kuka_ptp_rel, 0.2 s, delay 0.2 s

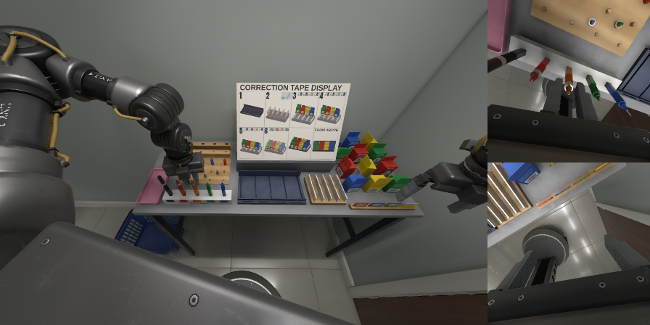R joints -39 135 32 120 -59 21 153, 445 -385 211, 0 0 -100, 0 -100 0, 110. L joints 111 44 -116 137 -72 2 -155, 382 281 124, 0 0 -100, 41 -91 0, 21. Torso joints 756. Camera 125 21 598, 63 18 -76, 27 -96 0

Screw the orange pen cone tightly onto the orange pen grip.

R: PTP_REL {A1 0.17, A2 -0.01, A3 0.02, A4 0.00, A5 -0.10, A6 0.15, A7 -0.03}
L: PTP_REL {A1 0.89, A2 -0.25, A3 -0.98, A4 0.05, A5 0.74, A6 0.18, A7 23.78}
SET_torso({t1 -1.2})
